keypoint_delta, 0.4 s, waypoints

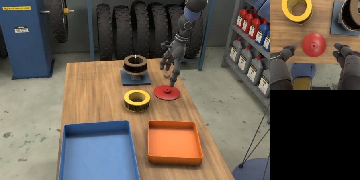R 180 698 1159, -22 97 -3, -14 0 99, 125, tips 0 -75 177, 15 73 179, -15 74 179. Camera 805, 1 56 83, 100 -3 0

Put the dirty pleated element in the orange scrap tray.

R510457529427476471439473526t500485500i500514500m500514499
